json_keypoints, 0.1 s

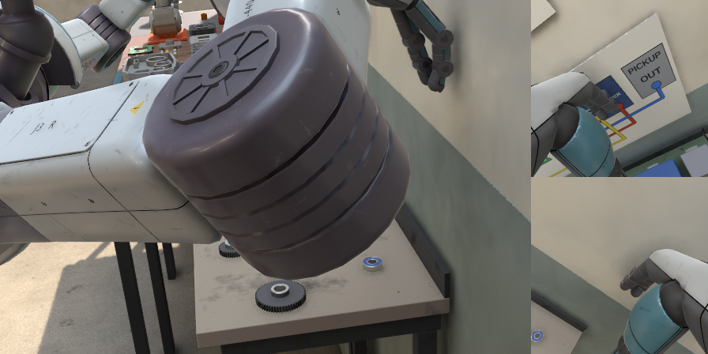R 588 -126 318, 0 0 -100, 100 0 0, 119, tips 21 -14 152, 30 130 154, 6 130 155. L 625 533 335, 0 0 -100, -100 0 0, 119, tips 21 13 152, 30 -130 154, 6 -130 154. Camera 343 -939 563, 12 91 -39, 98 -16 -9
{"right": {"points": [587.7, -125.7, 437.5, 518.3, -125.5, 317.5, 657.3, -125.6, 317.6], "thumb": [21.2, -13.5, 151.9], "index": [30.0, 129.5, 153.6], "middle": [5.7, 130.2, 154.5]}, "left": {"points": [625.2, 532.6, 454.8, 555.7, 532.6, 334.8, 694.7, 532.5, 334.8], "thumb": [21.4, 13.5, 151.9], "index": [29.9, -129.6, 153.6], "middle": [5.8, -130.1, 154.5]}}

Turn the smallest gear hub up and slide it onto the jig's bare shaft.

{"right": {"index": [29.0, 129.5, 153.6], "middle": [5.7, 128.2, 154.5]}}
